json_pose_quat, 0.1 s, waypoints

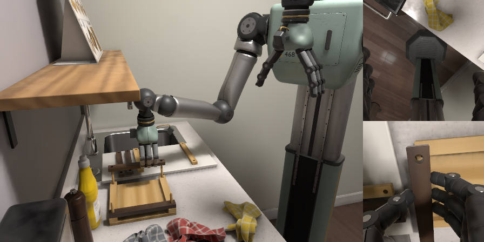R 546 -354 1007, 0 0 -100, 52 85 0, 18, tips 0 -19 144, 23 16 146, 0 16 147, -23 16 147. L 406 63 1327, 0 0 -100, 0 -100 0, 126, tips 0 76 145, 23 -74 147, 0 -74 147, -23 -74 147. Base. Camera 1057 343 1465, -66 -67 -33, -71 70 -1
{"right": {"position": [0.546, -0.354, 1.007], "rotation": [0.002, 0.270, 0.963, 0.000], "gripper": 0.018, "thumb": [0.000, -0.019, 0.144], "index": [0.023, 0.016, 0.146], "middle": [0.000, 0.016, 0.147], "ring": [-0.023, 0.016, 0.147]}, "left": {"position": [0.406, 0.063, 1.327], "rotation": [0.001, -1.000, 0.000, 0.001], "gripper": 0.126, "thumb": [0.000, 0.076, 0.145], "index": [0.023, -0.074, 0.147], "middle": [0.000, -0.074, 0.147], "ring": [-0.023, -0.074, 0.147]}, "base": [0.000, 0.000, 0.000]}

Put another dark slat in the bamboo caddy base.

{"right": {"position": [0.548, -0.350, 1.007], "rotation": [0.002, 0.277, 0.961, 0.002], "gripper": 0.003, "thumb": [0.000, 0.007, 0.132], "index": [0.023, 0.003, 0.141], "middle": [0.000, 0.001, 0.141], "ring": [-0.023, 0.001, 0.141]}, "base": [0.000, 0.000, 0.001]}
